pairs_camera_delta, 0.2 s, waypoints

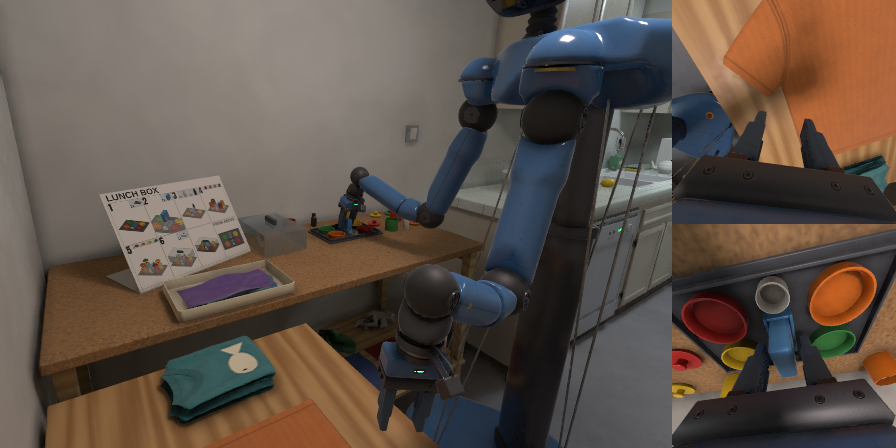R 42 -9 1629, -23 79 56, -83 14 -54, 42. L 102 306 605, -15 95 28, -98 -11 -14, 47. Base. Camera 516, 2 -96 -29

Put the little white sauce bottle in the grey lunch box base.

R: position x=+5 y=-20 z=-13 | L: position x=+0 y=+0 z=+0 | base forward=+0 left=+0 turn_left=+0.0
